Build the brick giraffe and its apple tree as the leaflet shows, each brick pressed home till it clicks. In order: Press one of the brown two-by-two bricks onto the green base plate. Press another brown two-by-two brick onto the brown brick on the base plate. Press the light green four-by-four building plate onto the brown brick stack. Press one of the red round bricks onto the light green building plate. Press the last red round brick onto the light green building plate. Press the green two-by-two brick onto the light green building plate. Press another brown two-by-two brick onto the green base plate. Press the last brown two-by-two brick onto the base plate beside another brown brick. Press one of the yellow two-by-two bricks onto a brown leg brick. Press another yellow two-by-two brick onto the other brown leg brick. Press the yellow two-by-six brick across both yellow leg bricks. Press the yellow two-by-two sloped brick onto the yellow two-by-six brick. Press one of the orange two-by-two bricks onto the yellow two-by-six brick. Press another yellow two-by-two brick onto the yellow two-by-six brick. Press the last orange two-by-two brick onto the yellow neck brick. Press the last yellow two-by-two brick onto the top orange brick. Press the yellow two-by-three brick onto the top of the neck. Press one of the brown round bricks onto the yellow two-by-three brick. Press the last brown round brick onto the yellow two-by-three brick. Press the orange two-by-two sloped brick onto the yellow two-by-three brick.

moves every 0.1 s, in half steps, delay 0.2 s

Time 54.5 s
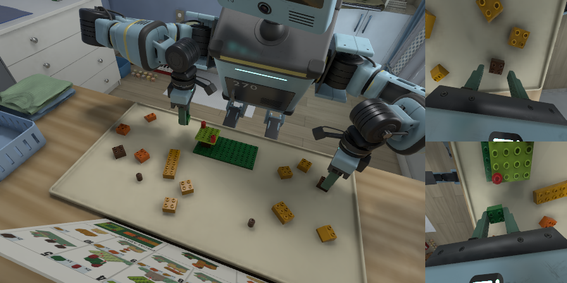C547 R490622388500600499481499402031e422569427 L592630339500600500561500580052e666588355

R556460458500508500500
R560472456500508500500
R552496462500508500500e545482452
R537516471500508500500e531494466
R518522484500506500500e517502480
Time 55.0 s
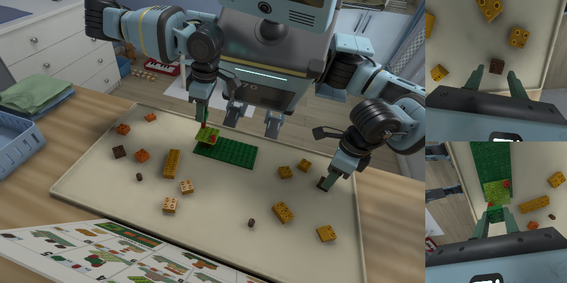C547 R505613377500600500473500404031e435560411 L592630339500600500561500580052e666588355

R507520495498504499500
R500512500498502499500
R500506500
hold
hold
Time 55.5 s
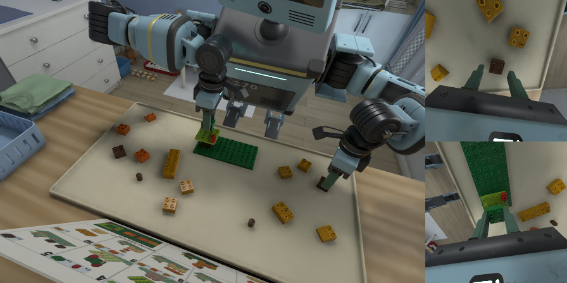C547 R507617375500600500470500405031e437561408 L592630339500600500561500580052e666588355

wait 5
R500504500
R501510498501502498500
R501518498
R500524500
R500520500
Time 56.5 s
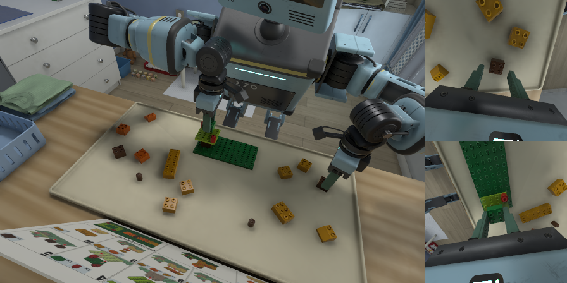C547 R508619375501600501469501405031e437563408 L592630339500600500561500580052e666588355

R501512498
R501508498
R500508500
R499508502
R497506503
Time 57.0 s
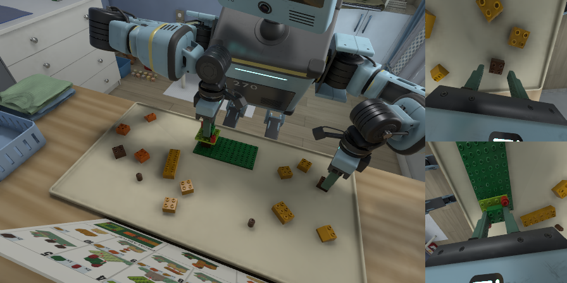C547 R508623375501600500469501405031e437565407 L592630339500600500561500580052e666588355

R499506502
R500510500
R500516500
R500520500
hold
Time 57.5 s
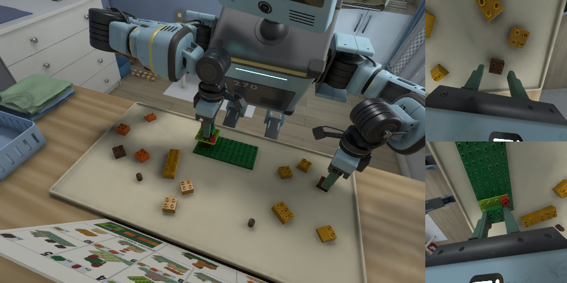C547 R508623375500600500469500405031e437565407 L592630340500600499561500580052e666588355

R500520500
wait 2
R500508500
R500500500
R499496502
R499494502
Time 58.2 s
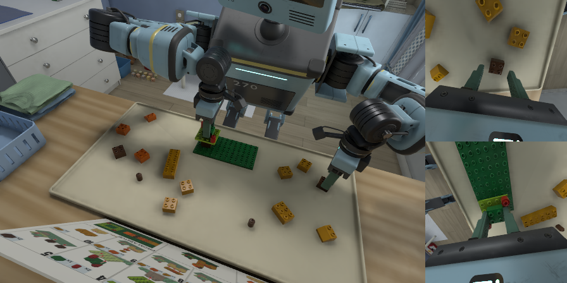C547 R508623375501600500469501405031e437565407 L592630339500600500561500580052e666588355

R499498502
R500502500
R500506500
R500506500
R500508500
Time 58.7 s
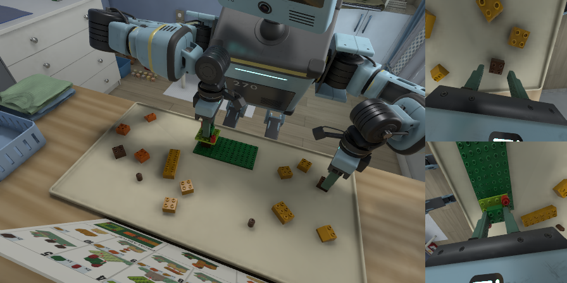C547 R507623375501600500469501405031e437565407 L592630339500600500561500580052e666588355

R500510500
R500514500
R500518500
hold
R500514500
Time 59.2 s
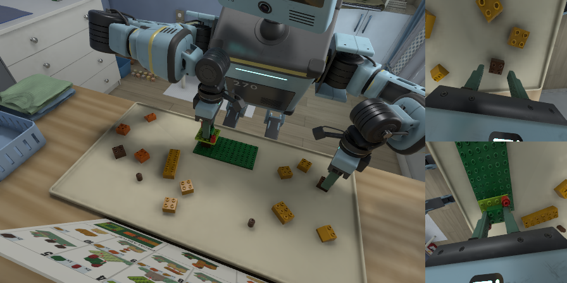C547 R507624375501600500469500405031e436566407 L592630340500600499561500580052e666588355

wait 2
R500506500 L500512500500500500494
R500502500500500500512 L499524502500498500500
R500500500 L499528502
L499522502500500500494
L499514502
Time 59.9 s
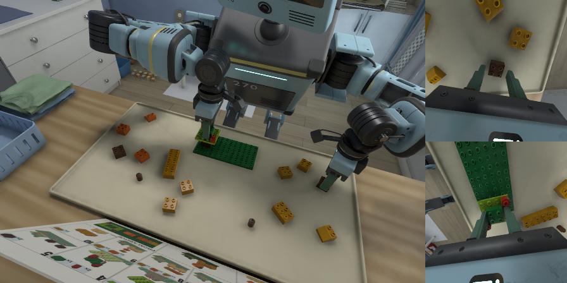C547 R507624375501600500469500405043e436566407 L592634340500600500560500580046e666589355

L500508500
hold
hold
L500500500500500500460
hold
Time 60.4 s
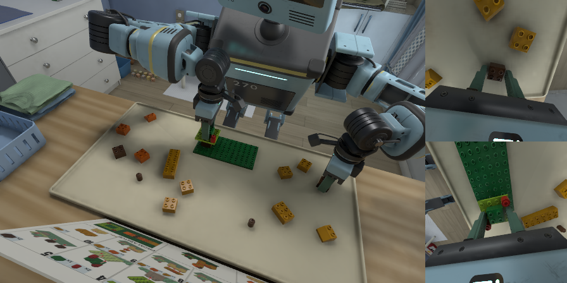C547 R507624375501600500469500405043e436566407 L592636340500600500560500580040e666590355

hold
hold
R500496500 L500498500
R500480500e501484506 L500492500
R493466499e497478513 L497482500
R467468493501506498500 L488468505500496500500
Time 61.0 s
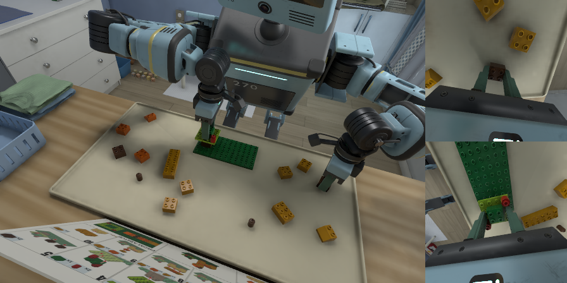C547 R507623375501600500469500405043e437565408 L592636340500600500560500580031e666590355

R438478487501514498509 L471456513500492500500
R415488484500522500500 L446458525500490500500e453472469
R405498483500526500500 L424468536500488500500
R400504480500528500500 L412482541501486498500
R403508479502528501500 L407494543501484498500
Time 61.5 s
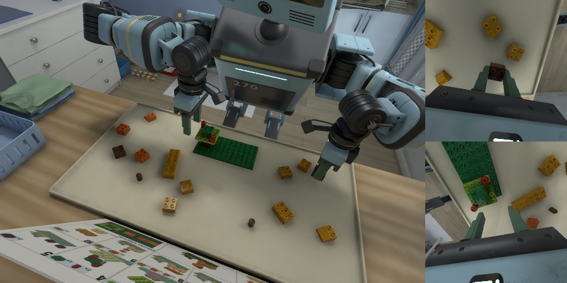C547 R490617372501600500455501411052e427566419 L580626345500600499554501584031e655585349

R403510479500526503500e471516544 L406502544502484501500
R403512482499526502500e477514541 L406508544502486501500
R403516482499528502500e481514536 L405512546500486500500
R404520481500528500500e484518528 L410516543500486500500
R406524479500528500500e487520523 L425518534502486501500
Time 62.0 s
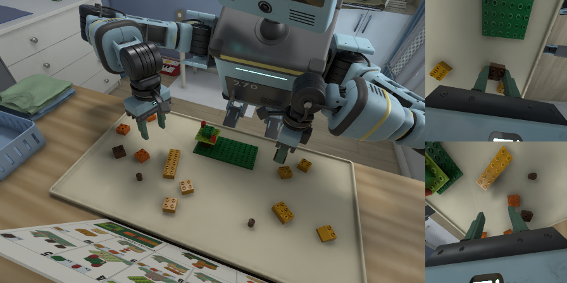C547 R463620366501600500434501425052e420571431 L554627357501600500541500591031e628582339

R412532481500528503500e489516520 L446518525502486501500
R432536485499526502500 L469518516500488500500
R454536490499526502500 L486516507
R475528495499520502500 L497508500499498502500
R493516499500512500500 L501504498
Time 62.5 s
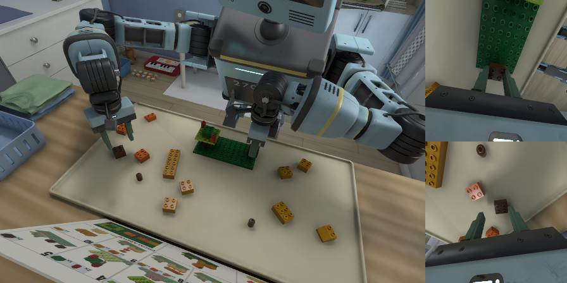C547 R442629362500600500416500445052e417576435 L541631363501600500531500595031e613584338

R501508498
L500500500
hold
hold
hold
